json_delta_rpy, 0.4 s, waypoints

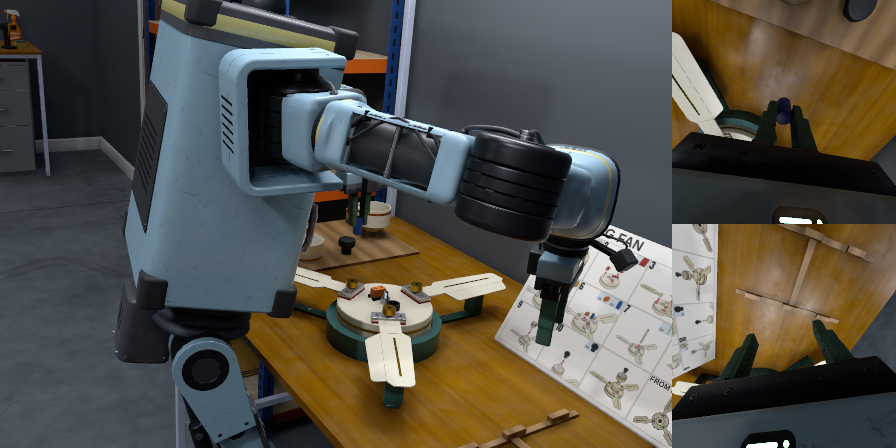R 381 -379 205, 0 0 -100, -76 -65 0, 74. L 319 230 161, 0 0 -100, 97 24 0, 19. Base. Camera -259 -1112 668, 34 88 -34, 94 -34 6

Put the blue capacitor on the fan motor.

{"right": {"position": {"x": -0.3, "y": -0.1, "z": -0.2}}, "left": {"position": {"x": -8.7, "y": -143.6, "z": -1.0}, "rotation": {"roll": -0.6, "pitch": 0.0, "yaw": -1.9}, "grip": 0.12}, "base": {"forward": 0.1, "left": 0.1, "turn_left": 0.0}}
